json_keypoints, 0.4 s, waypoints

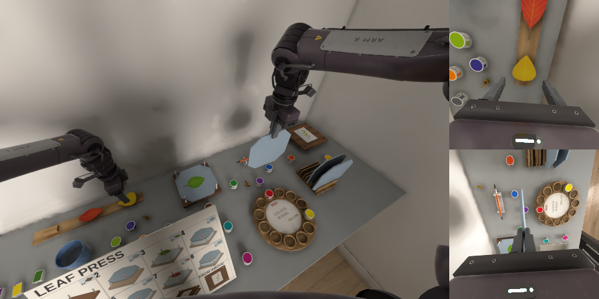R 566 -198 313, 0 1 -100, -93 -36 0, 4. L 505 386 79, 0 -1 -100, 90 43 0, 79. Base. Camera 136 -2 711, 68 -4 -74, -6 -100 0
{"right": {"points": [566.0, -199.1, 433.3, 576.9, -194.1, 313.3, 554.7, -202.7, 313.3]}, "left": {"points": [504.8, 386.3, 199.4, 549.5, 406.9, 79.3, 459.9, 364.2, 79.5]}, "base": [0.0, 0.0, 0.000]}

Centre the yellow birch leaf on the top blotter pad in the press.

{"right": {"points": [566.4, -200.5, 432.5, 575.5, -195.9, 312.5, 556.8, -203.1, 312.5]}, "left": {"points": [504.9, 388.5, 198.8, 549.5, 409.6, 78.7, 459.9, 366.8, 78.9]}, "base": [0.1, -0.1, 0.001]}
